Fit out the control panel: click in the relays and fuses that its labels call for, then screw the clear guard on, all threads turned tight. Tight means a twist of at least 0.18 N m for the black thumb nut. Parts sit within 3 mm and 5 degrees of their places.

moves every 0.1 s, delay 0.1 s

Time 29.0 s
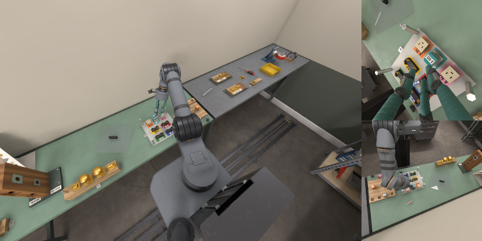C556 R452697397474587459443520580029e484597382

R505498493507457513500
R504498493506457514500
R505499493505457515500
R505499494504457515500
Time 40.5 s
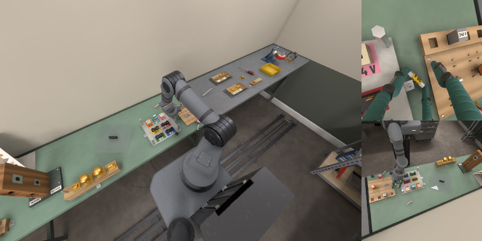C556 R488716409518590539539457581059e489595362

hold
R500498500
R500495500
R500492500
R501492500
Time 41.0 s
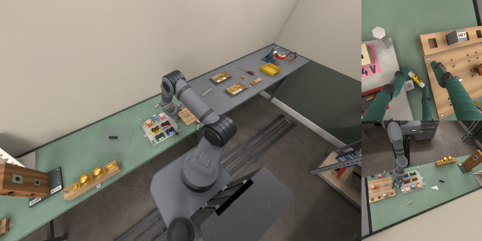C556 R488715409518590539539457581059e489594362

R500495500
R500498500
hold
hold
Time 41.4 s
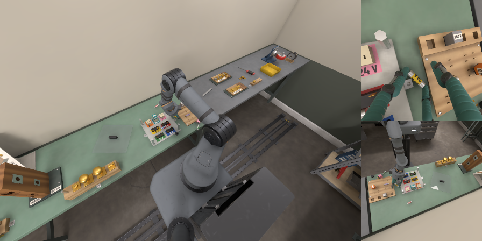C556 R488713409518590539539457581059e489592362

hold
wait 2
R495491492500499500500
R488481484500497500500e499483482
R478479475500494500500e491480477
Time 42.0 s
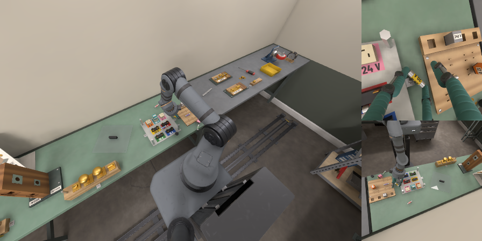C556 R486710406517590539538457582059e489591360

R470483469500492500500e484482475
R462489469500490500500
R458493472499490499500
R456497474499490499500
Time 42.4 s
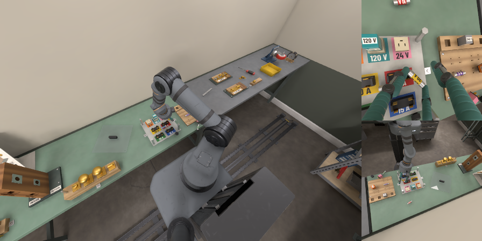C556 R472703394512590542527457586059e484583350

R455499475500489500500
R454500476500489500500
R454499477500489500500
R453500477500489500500
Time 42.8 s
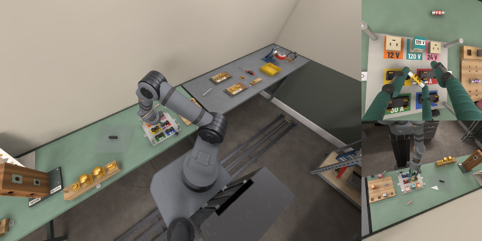C556 R452702383506590543512457589059e470582342

R453501477500489501500
R453503479500489501500
R453505482499489500500e476509488
R452510487499490500500e473514492
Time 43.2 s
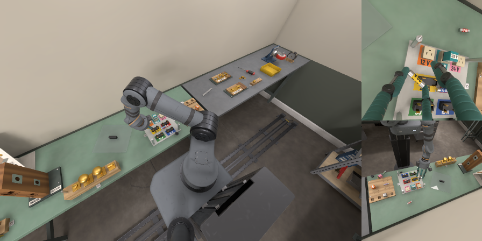C556 R431703373498590543497457590059e458583334

R454515492500491501500e473518494
R464518496500493501500e479520498
R477518499500495501500
R489510500
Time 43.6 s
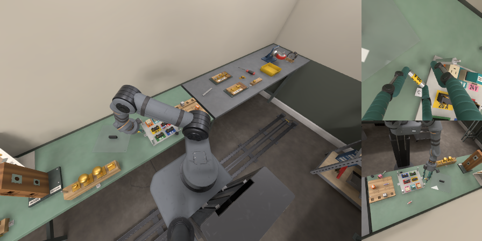C556 R414710370494591542487457590059e447591331

R498505500
hold
hold
hold
hold
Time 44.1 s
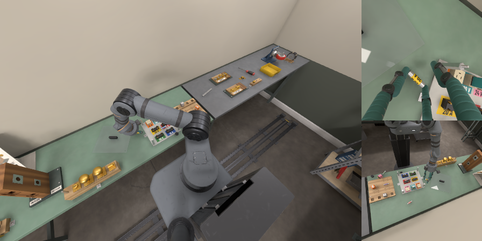C556 R411713370492590542486457589059e445595332

hold
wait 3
R500503500
R501505501
R501505501
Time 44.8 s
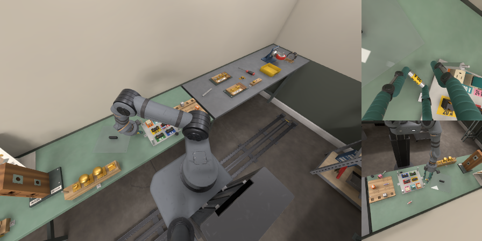C556 R412714370492590542486457589059e445595332

R501504500
R500504500500500499500
R500505500
R500506500
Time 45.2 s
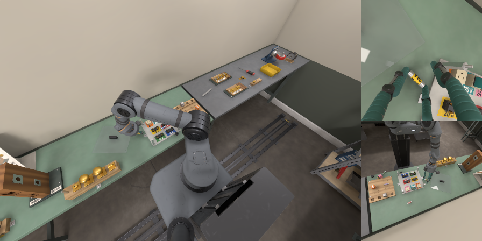C556 R412716370493591542486458589059e444597332

R501505500
R501504500
R500500500
hold
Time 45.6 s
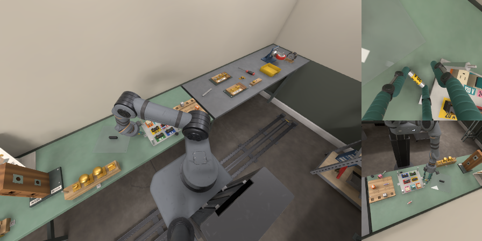C556 R412717370493590542486457589059e444598332

hold
hold
hold
hold
R500500500500500500510
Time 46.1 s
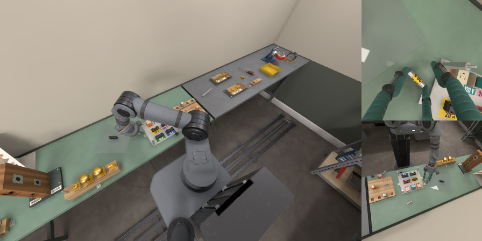C556 R412717370493591542486457589059e444598332

R500500500500500500508
hold
hold
hold
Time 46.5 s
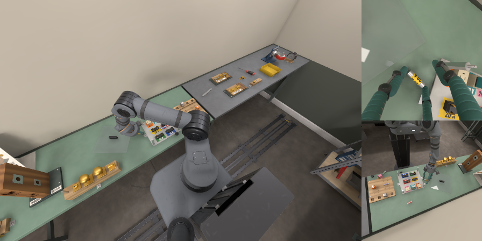C556 R412717370493591542485458589067e444598332

hold
R501487497499505502500
R502477495499512504462
R503481496498525508500
R503492498496537513500
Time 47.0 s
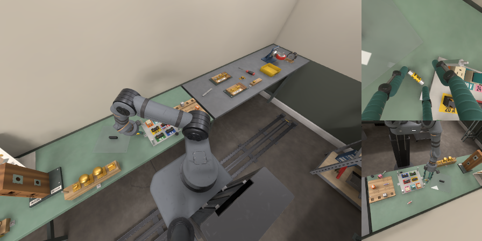C556 R413712369494591542495458591067e445593331

R503498500496542515500
R504499501496543514500
R504499500495543514500e506504506
R503499500495543514500
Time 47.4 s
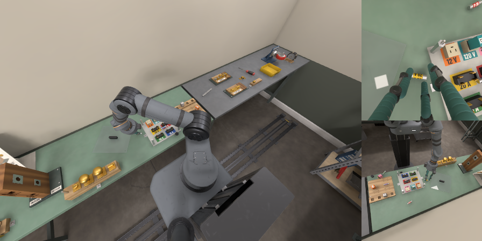C556 R414709368499592538556469577036e446592332

R504499500495543514500
R503500500495543513500
R503499500495543513500
R502499500495542513500
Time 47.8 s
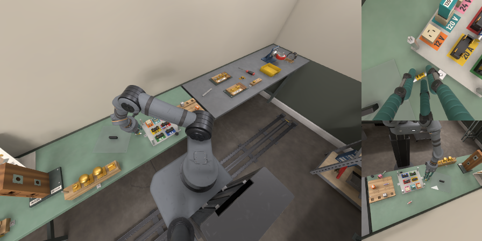C556 R415709368502595531596490526029e450593335

R503499500494542512500e513502509
R503499499493542512500
R503499499493541512500
R502499500493541511500
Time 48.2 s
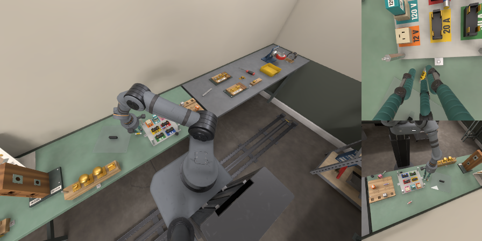C556 R417708368500598521592508462029e455593338

R502499500492541510500
R502499500491540510500
R502499499490539511500
R502499499490539510500e520501508
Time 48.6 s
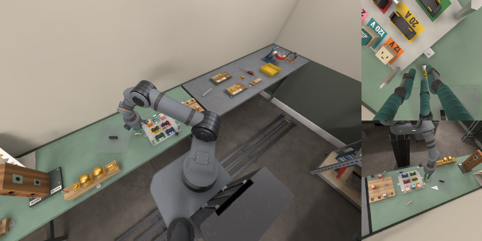C556 R418708368494599511550512414029e460593343

R502498500489539509500
R501499500488538510500
R501499500487537510500
R502498500487536509500
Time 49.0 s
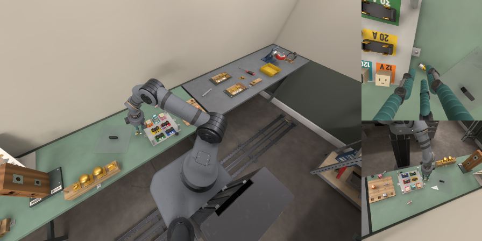C556 R418708368483598501491500400029e468594346

R502498500486536509500
R502499499485535509500
R502499500484535509500
R501498500484534509500
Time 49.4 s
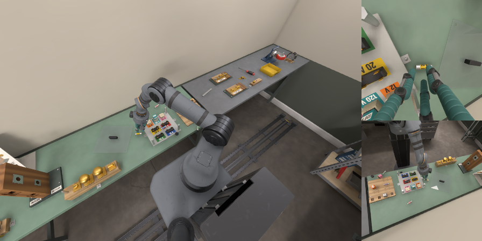C556 R419707368468595495442476422029e477595349

R501498500483533509500
R500499500483531509500
R498503500486525508500
R496506499490518506500
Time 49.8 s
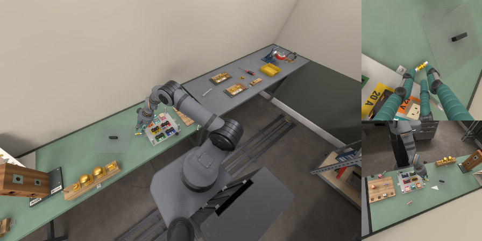C556 R420706368452587492418452469029e486599349

R497505499494509504500
hold
hold
R500500500500500500500
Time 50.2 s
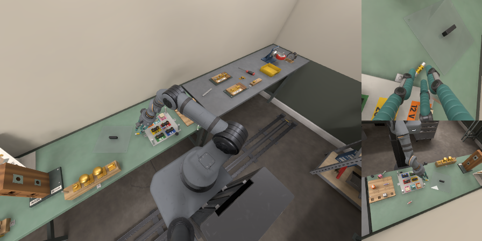C556 R419708368445583492417445488029e490603348

R500500500
R499501500
R495508499
R490516499501501500500
R488518499
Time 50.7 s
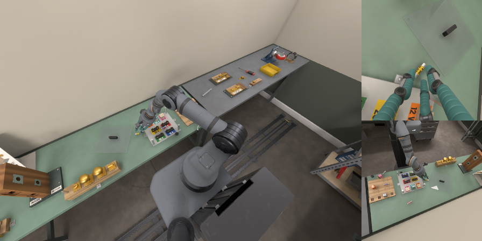C556 R417710368445583492417445488029e488605348

R490516499
R493512499
R495508500
R497504500
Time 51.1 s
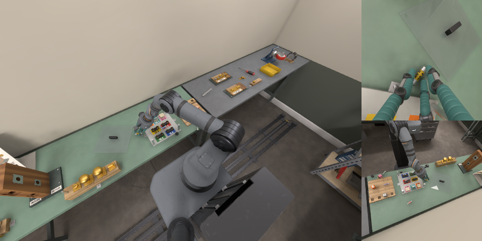C556 R413717367446584493417445488029e485611348

R498502500500500500491
hold
R500501500500500500472
hold
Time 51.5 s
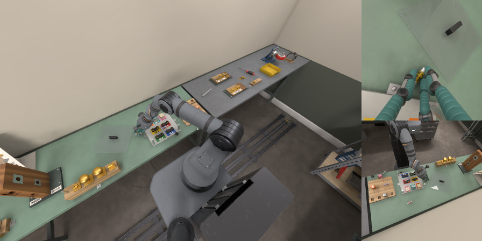C556 R412718367445584493417445488019e484612348

R500501499
hold
hold
hold
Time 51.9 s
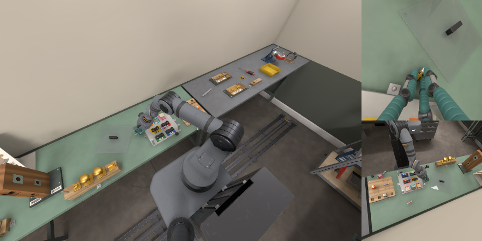C556 R412718367445583493417445488017e484613348

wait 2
R500498500
R500496500
R500492500
R500491500
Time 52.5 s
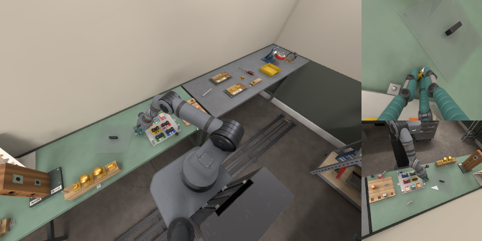C556 R412717367445584493417445488017e484612348

R500493501
hold
hold
hold
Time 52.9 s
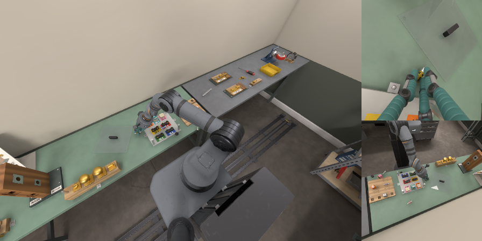C556 R412714367445584493417445488017e484609348

hold
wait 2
R505491501500498500500
R512481503500495500500
R524479506500491500500e518484508
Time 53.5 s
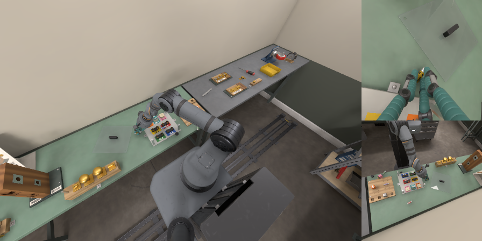C556 R413713367446584493417445487017e485608348

R535484509500486500500
R541487511499483500500
R542491511499483499500
R542495511499483499500
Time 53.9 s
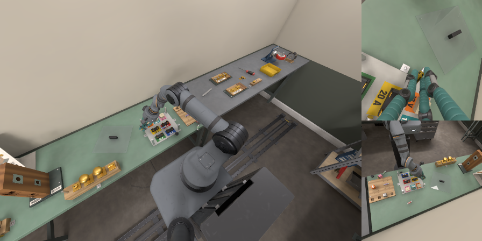C556 R427705371448583483422445472017e494602353

R541500510500484499500
R530507508500488500500
R517514504500493500500
R507511501500497499500
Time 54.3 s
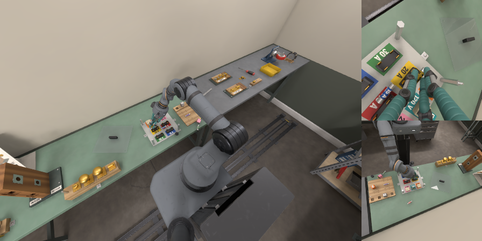C556 R443705375453584472429445455017e502602361

R502504500500499499500
R500500500
hold
hold
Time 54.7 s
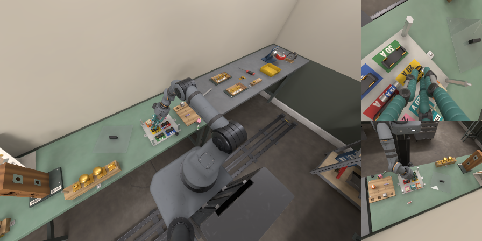C556 R445708375454584471430446453017e502604362

hold
hold
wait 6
R500501500
R500503501
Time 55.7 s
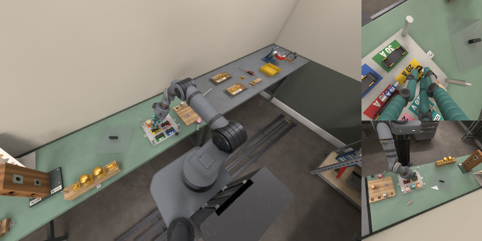C556 R445708375454584471430446453017e502604362

R500504502500499500500
R500505501
R500506500
R500506500
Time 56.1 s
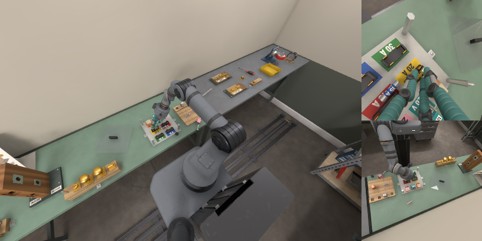C556 R445710376455584470431446453017e502606363

R500505500
R500505501
R500507501
R500509501
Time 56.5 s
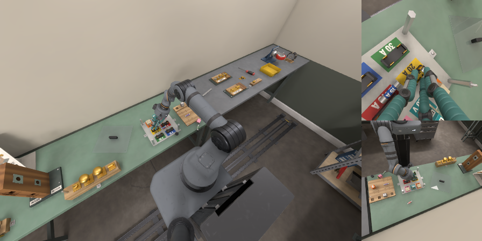C556 R445711376454584470431445453017e502608364

R500511501
R500512501
R500511501
R500514501
